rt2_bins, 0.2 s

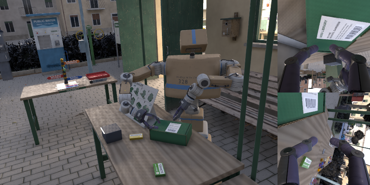R 540 -186 184, 19 91 -37, 7 36 93, 25, tips 0 -21 146, 0 21 146. L 405 -95 171, 6 -57 -82, 100 10 0, 22, tips 0 20 146, 0 -19 147. Base. Camera 1667 73 800, -90 -29 -33, -28 96 -8

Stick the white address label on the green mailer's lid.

0 125 117 138 128 128 128 101 128 109 128 128 147 128 138 121 116 128 128 128 210 128 128 128 128 128 128 128 128 128
